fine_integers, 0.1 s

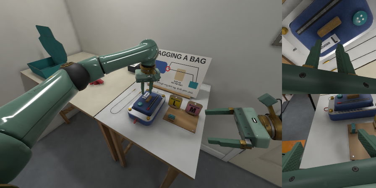R 499 -100 133, -3 91 -42, 100 4 0, 110. L 628 184 99, 0 1 -100, -53 85 1, 29. Base. Head 23 39. Camera 206 34 448, 71 31 -63, 40 -92 0
49876,-10024,13330,-14882,-15446,-9511,11000,62829,18373,9914,-8673,30155,196,2919,0,0,0,4064,6868

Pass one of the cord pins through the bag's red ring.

49875,-10028,13344,-14882,-15447,-9511,11000,63952,19693,9744,-13876,28079,226,2919,-1,-3,0,4057,6871
